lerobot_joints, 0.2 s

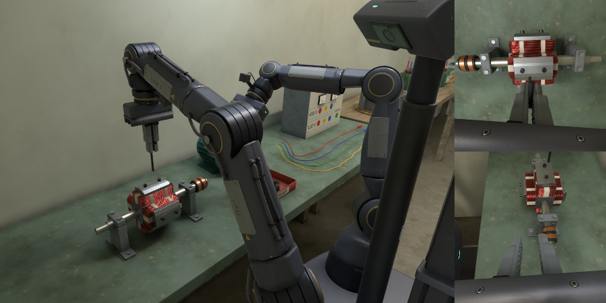R joints -32 14 -19 82 31 75 95, 452 -35 252, 7 73 -68, 100 -1 9, 20. L joints -33 31 -33 47 -4 108 -5, 507 199 263, 0 0 -100, 12 99 0, 4. Torso joints 317. Base. Camera -178 607 599, 65 -64 -41, -70 -71 1
{"right_j1.pos": -31.5, "right_j2.pos": 14.4, "right_j3.pos": -19.0, "right_j4.pos": 82.3, "right_j5.pos": 31.1, "right_j6.pos": 75.0, "right_j7.pos": 95.0, "right_grip.pos": 19, "left_j1.pos": -32.8, "left_j2.pos": 31.2, "left_j3.pos": -33.1, "left_j4.pos": 46.6, "left_j5.pos": -3.7, "left_j6.pos": 107.6, "left_j7.pos": -4.7, "left_grip.pos": 4, "t1.pos": 316.9, "forward.pos": 0.0, "left.pos": 0.0, "turn_left.pos": 0.0}

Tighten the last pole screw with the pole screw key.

{"right_j1.pos": -31.5, "right_j2.pos": 14.4, "right_j3.pos": -19.0, "right_j4.pos": 82.3, "right_j5.pos": 31.1, "right_j6.pos": 75.0, "right_j7.pos": 95.0, "right_grip.pos": 19, "left_j1.pos": -32.0, "left_j2.pos": 31.8, "left_j3.pos": -36.8, "left_j4.pos": 44.1, "left_j5.pos": -1.5, "left_j6.pos": 109.3, "left_j7.pos": 13.1, "left_grip.pos": 0, "t1.pos": 316.9, "forward.pos": 0.0, "left.pos": -0.1, "turn_left.pos": 0.0}
